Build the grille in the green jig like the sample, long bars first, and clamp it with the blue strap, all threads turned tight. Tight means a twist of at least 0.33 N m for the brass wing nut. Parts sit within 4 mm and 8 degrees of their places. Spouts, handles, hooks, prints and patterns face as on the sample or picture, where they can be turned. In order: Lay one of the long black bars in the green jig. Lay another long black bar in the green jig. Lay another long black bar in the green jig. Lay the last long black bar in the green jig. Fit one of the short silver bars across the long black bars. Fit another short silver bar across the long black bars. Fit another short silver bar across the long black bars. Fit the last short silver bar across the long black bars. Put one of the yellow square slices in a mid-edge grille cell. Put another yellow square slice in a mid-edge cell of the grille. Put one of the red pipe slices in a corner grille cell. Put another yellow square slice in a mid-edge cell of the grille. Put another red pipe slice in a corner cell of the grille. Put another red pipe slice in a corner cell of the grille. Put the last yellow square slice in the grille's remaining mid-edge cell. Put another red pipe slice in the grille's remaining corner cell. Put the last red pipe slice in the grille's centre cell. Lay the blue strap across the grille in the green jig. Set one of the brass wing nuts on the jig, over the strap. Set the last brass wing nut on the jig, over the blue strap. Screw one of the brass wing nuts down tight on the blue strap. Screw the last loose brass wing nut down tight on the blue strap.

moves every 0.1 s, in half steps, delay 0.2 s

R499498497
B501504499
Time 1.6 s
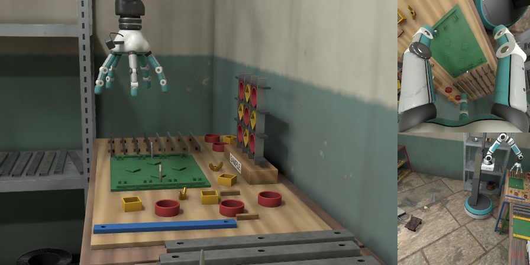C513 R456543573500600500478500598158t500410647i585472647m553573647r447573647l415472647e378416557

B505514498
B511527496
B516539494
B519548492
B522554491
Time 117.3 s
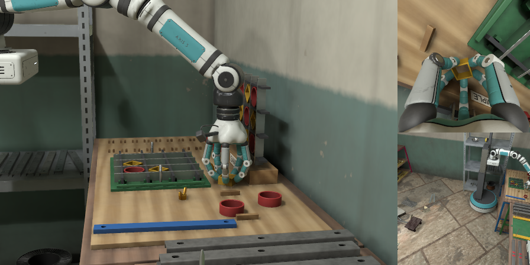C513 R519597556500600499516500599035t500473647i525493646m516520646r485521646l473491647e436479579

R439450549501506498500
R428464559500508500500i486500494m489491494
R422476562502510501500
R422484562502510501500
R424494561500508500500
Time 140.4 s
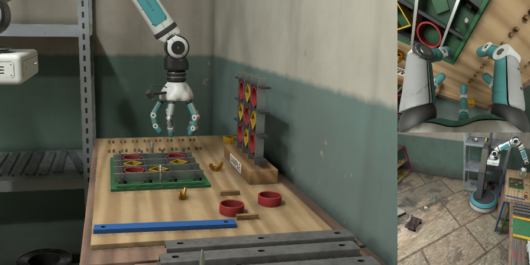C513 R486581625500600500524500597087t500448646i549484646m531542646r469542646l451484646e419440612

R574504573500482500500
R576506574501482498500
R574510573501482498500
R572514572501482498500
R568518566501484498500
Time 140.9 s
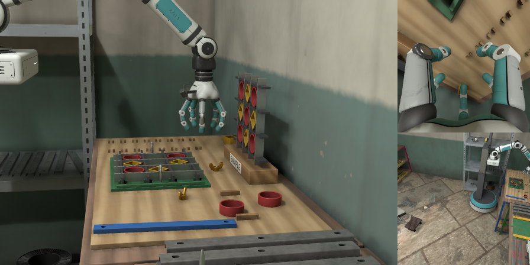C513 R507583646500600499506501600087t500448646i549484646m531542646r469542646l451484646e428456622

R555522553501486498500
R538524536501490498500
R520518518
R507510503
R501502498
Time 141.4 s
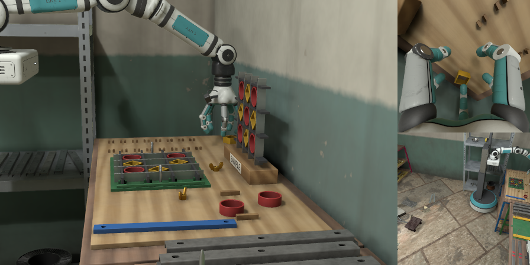C513 R521589660500600499494501600087t500448646i549484646m531542646r469542646l451484646e434481630

hold
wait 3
R497496496
hold
hold
hold
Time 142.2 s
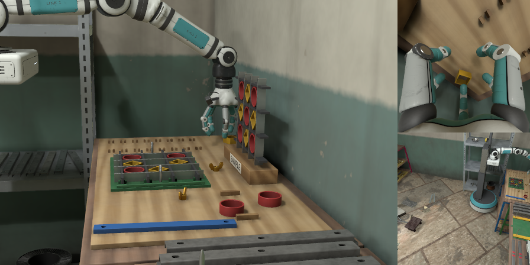C513 R522590660501600499494501600087t500448646i549484646m531542646r469542646l451484646e434484630

R496510498502500501500
R496522498
R499528497
R498526499
R491516500
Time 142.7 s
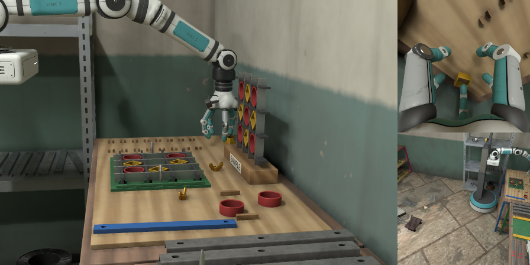C513 R522593660500600500494500600087t500448646i549484646m531542646r469542646l451484646e435486630

R482504500
R470498503
R458496504
R454496505
R455498505
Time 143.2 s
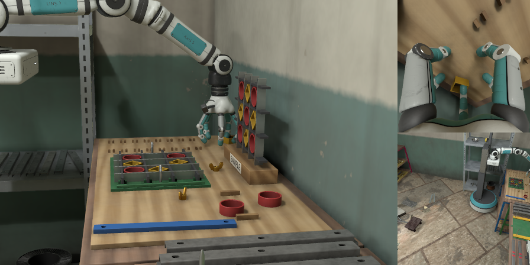C513 R518597661500600500494500600087t500448646i549484646m531542646r469542646l451484646e434484631

R467498504
R480496500
R492484498
R499472502
R520460518501504498500
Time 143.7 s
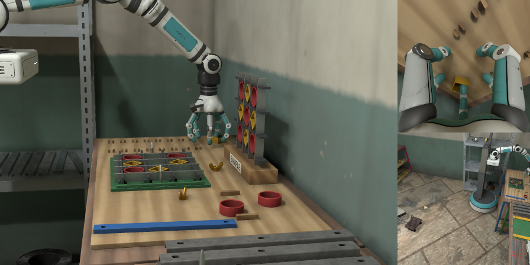C513 R510597663500600500494500600087t500448646i549484646m531542646r469542646l451484646e432474632

R538458536501508498500
R542478542502508501500
R537502540502506501500
R522514524500504500500
R508510506
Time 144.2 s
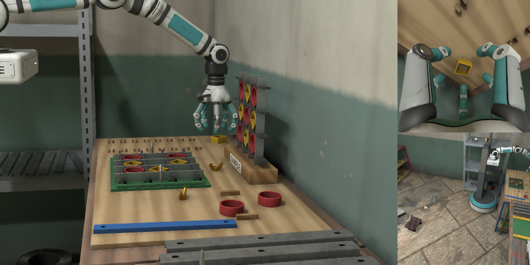C513 R516589669501600501498499600087t500448646i549484646m531542646r469542646l451484646e432479634

hold
R497498496
hold
hold
R501500498500502500500t500502500i499500500m499499500r501499500l501501500
R502502496t500505500i496501500m497496500r503496500l505502500
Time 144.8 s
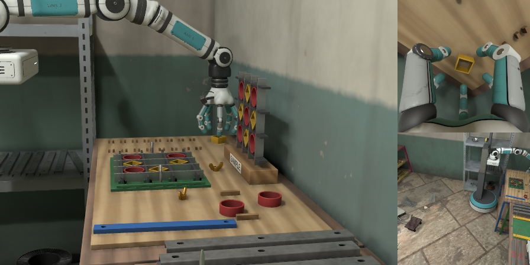C513 R519591672501600501500499600087t500448646i549484646m531542646r469542646l451484646e433487636

R500510496500502500500t500508500i492502500m495493500r505493500l508503500
R499516497t500510500i490503500m493491500r507491500l511503500
R497522496t500511500i489503500m493491500r507491500l511503500
R497520496t500512500i489504500m493491500r507491500l511503500
R497514496t500512500i490504500m493491500r507491500l511504500
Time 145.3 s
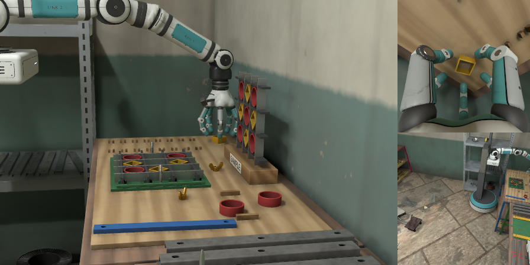C513 R520594672500600500501500600073t500456647i543486646m527536646r473536647l457486646e433490636

R498504499t500512500i490504500m493491500r507490500l511504500
Rt500510500i489503500m493491500r507491500l511504500
Rt500505500i494502500m497496500r503496500l505501500
Rt500499500i496501500m501500500r503496500l501500500
Rt500503498i498501499m497496498r503497498l504502498
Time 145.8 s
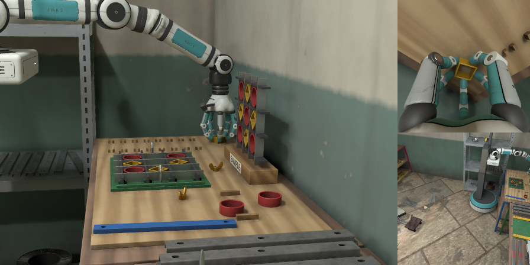C513 R520597672500600500501500600041t500473647i528491646m517524647r483523647l473491647e433493636

Rt500508497i492502497m493490496r506492496l510504496
R497496496t500513495i487504494m490486493r509488493l515506493
R497486496i485505493m489485492r510487492l515506493
R496474494
R485462475500498500500
R470458455500496500500i486505493l512506494
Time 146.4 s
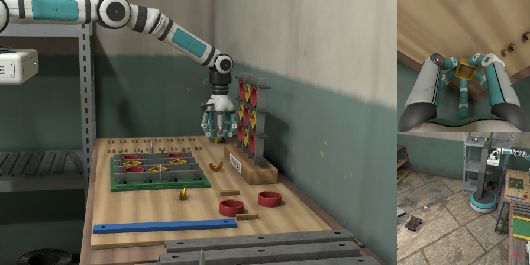C513 R520597672500600500501500600037t500475646i525492646m517523647r485521647l476491646e433492636

R458458438500492500500l512507494
R449466425500490500500
R445472416500490500500
R442478413499490502500
R441482410499490502500
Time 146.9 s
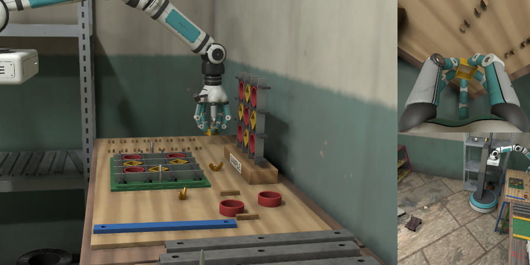C513 R512587660501600500496500600037t500475646i525492646m517524647r485521646l477491646e431469630

R441486410499488502500
R441486410500488500500
R441488410500490500500l511508494
R441490410499490502500
R441494410499488502500
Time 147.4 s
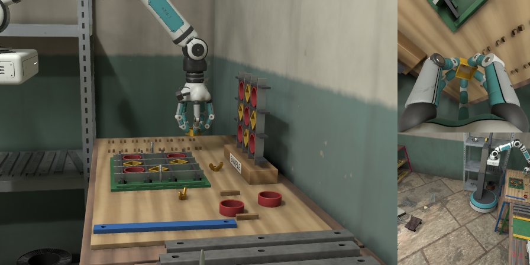C513 R498584639501600501487500599037t500475646i525492646m517524647r485521646l477491646e424449619

R441496410498488499500
R441500410498490499500
R442504413499490502500
R445510414499490502500
R451516426500490500500
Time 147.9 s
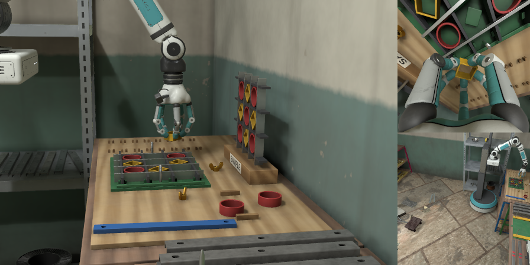C513 R480582612501600500476500597037t500475646i525492646m517524647r485521646l477492646e418438607

R462520444500492500500i486506493r510488493l511509494
R475522464
R488516483
R495508496
hold
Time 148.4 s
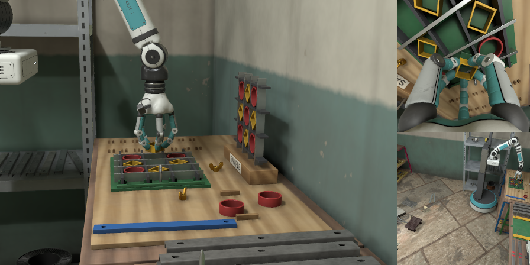C513 R469587595501600501469499595037t500475646i525492646m517524647r485521646l476492646e417437598

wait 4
Rm489484491l510509494
hold
hold
R501500498498496499500
R504504497497494501500
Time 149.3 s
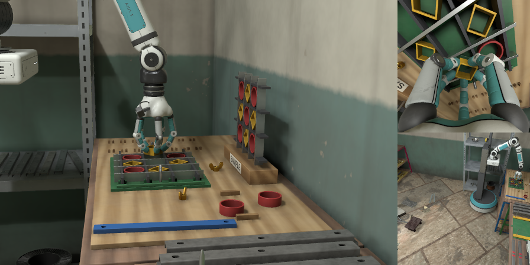C513 R469588595500600500469500595037t500475646i525492646m517524647r485521647l476492646e418437597

R503506499
R500510500
R498510499
R499512497t501509496i485506492r510487492l509509495
R499508497
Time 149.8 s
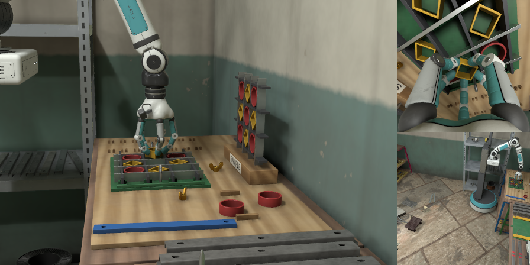C513 R470591595500600499466501594037t500475646i525492646m517524647r485521647l476492646e419439598

R496506498
hold
hold
hold
hold
Rt501506497i490504495m492489494r506491495l506505497
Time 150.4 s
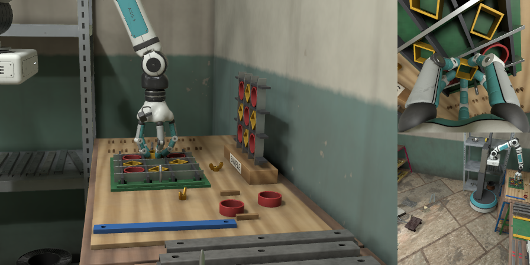C513 R470592595500600499466501594037t500476646i525492646m517524647r485522647l476493646e420440598

R498500499t500501499i498501499m498497499r502498499l501501499
Rt500499500i501500500m501500500r500501500l499500500
hold
Rt500499500m500500499r499500500l499500500
R498498499t500498500i500500499m500500499r499500499l498500500
R498496499t500495500i503499499m501502499r498502499l495499500
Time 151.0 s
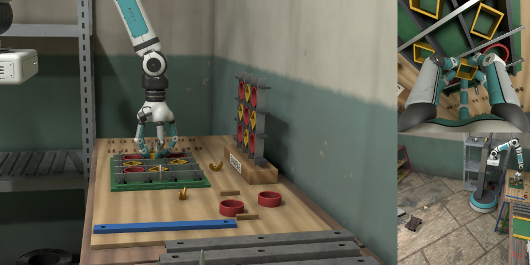C513 R470592595500600499466501594040t500475646i527492646m519526648r484523647l476492646e420440598

R498490499t500490501i508497500m503505500r495506500l490497501
R496482498t500488500i511496500m505507499r494508500l488496500
R502472496t500488501i512495501m506508500r493509501l488496501
R525458481t500489500i511496501m506509500r493509500l489496500
R548448463t500489500i511496500m507509500r493509500l489496500
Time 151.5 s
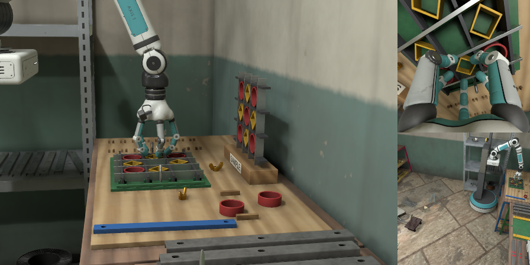C513 R470590595500600499466501594054t500466646i533490646m521530647r480528647l468490646e419439598

R561454451t500491500i509497500m506507500r494508500l491497500
R567464448t500494500m503504500
R557478454
R543488465i501500500
R526496479
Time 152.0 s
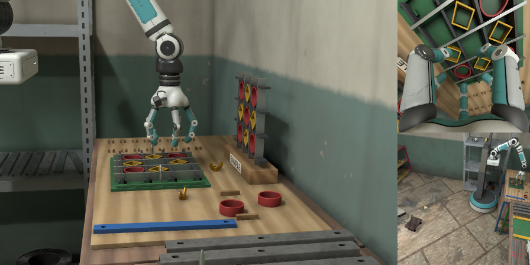C513 R482579585500600499466501594082t500451647i547485646m530540647r472539647l454485646e418438593

R509502491l499500500
R501502498
hold
hold
hold
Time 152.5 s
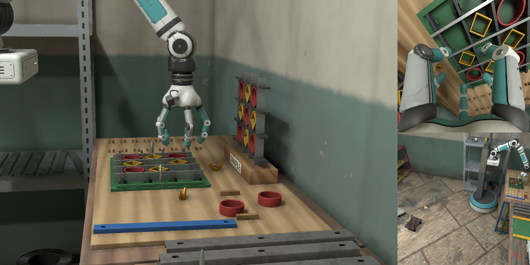C513 R489579580500600499466501594084t500450647i548485646m530541647r471540647l452485646e420441591

B500497500
B500488500
B500474500
B500461501
B499451501
B499443501
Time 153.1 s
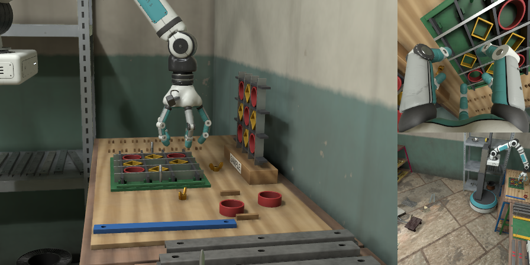C513 R490578576500600499466501594084t500450647i548485646m530541647r471541647l452485646e421441586

B499438501
B500437501
B500439501
B499443501
B499450500
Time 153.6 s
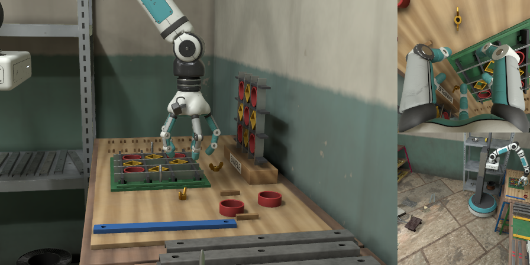C513 R495579545500600499466501594084t500450647i548485646m530541647r471541647l452485646e426441556

B499460500
B500471500
B500485500
hold
hold
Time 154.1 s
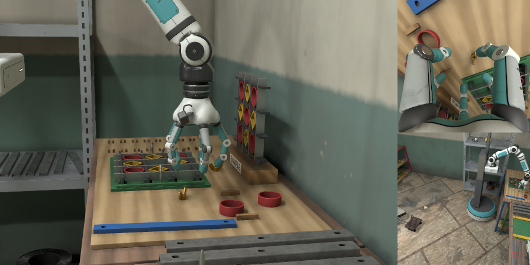C513 R499579521500600500466500594084t500450647i548485646m530541647r471541647l452485646e430441532

hold
hold
hold
hold
hold
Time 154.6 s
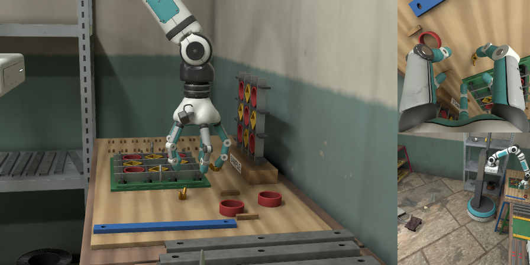C513 R499579521500600499466501594084t500450647i548485646m530541647r471541647l452485646e430441531

hold
R498488499
R505480494500498500500
R531500473500490500500
R558528452500482500500
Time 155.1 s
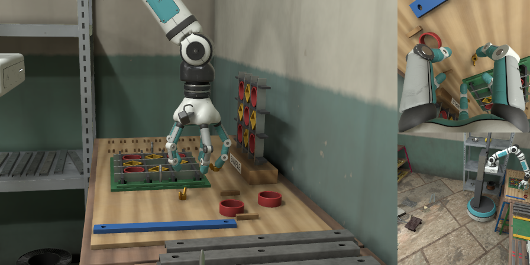C513 R499578520500600499466501594084t500450647i548485646m530541647r471541647l452485646e430441531

R571546443502478501500
R569548444501478498500
R553544454501484498500
R535538468501490498500
R518526484499494497500
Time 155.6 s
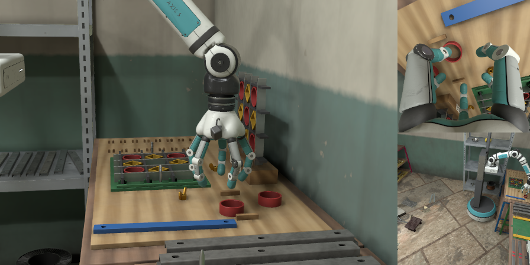C513 R514585509499600500452500587084t500450647i548485646m530541647r471541647l452485646e438455525

R506514496
R500502500
R497500501500500500500
hold
hold
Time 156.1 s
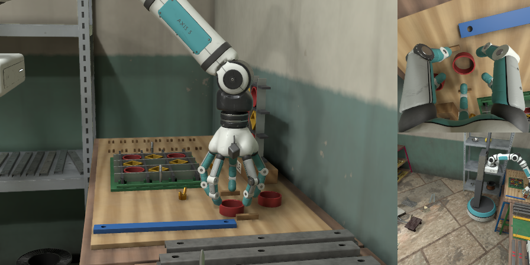C513 R519592505500600500447500585084t500450647i548485646m530541647r471541647l452485646e442464522

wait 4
R497508501t500503500i497501500m498497500r502497500l503501500
R496520503t500507500i493502500m496494500r504494500l507502500
R496526503t500510500i490503500m494492500r506491500l510503500
R497522501t500511500i489503500m493490500r507490500l511503500
R498514499t500512500i489503500m493490500r507490500l511504500
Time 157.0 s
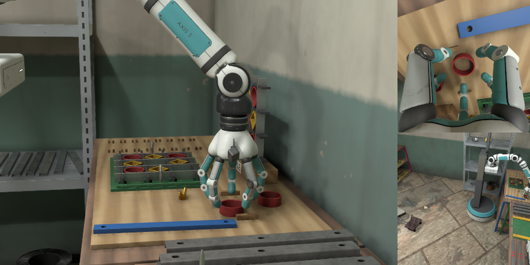C513 R519594505500600500447500585079t500452647i546485646m528539647r472539647l454485647e442465522

Rt500502499i498501499m498497499r502497499l502501499
Rt500506498i493502498m495494497r505493497l507502498
R496504503t500511497i488504496m492489495r508489495l513504496
Rt500514497i484505495m491487495r510487495l516505495
Rt500511497r508489495
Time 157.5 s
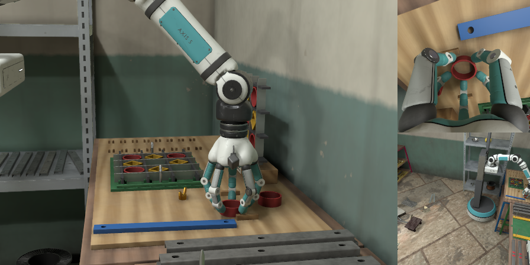C513 R519597505500600499447501585056t500462646i535489646m521529646r479528647l465489646e443468522

hold
Rm492489495
R497490501
R496476505
R484460528
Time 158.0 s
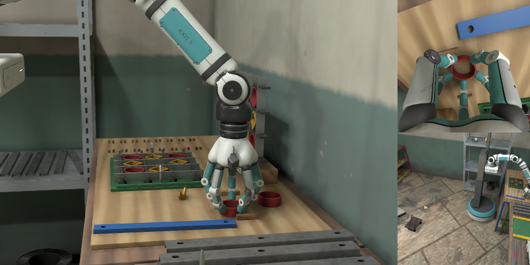C513 R519597505500600500447500585048t500467646i532490645m519526645r482525645l469490645e443468522

R471454557
R462460579
R455470589
R454478591
R456482592
